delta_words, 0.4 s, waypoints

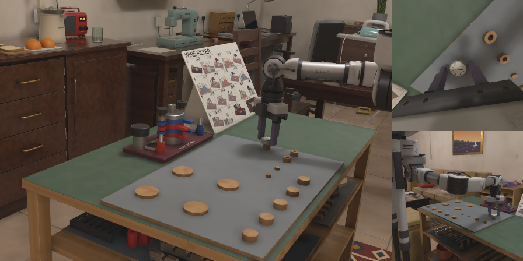R 248 454 1372, 1 100 0, 49 -1 -87, 52. Base. Camera 497, 2 31 95, 100 -6 0

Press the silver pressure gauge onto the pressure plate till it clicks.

R down 2 tipaway 0 close 40 B500500500
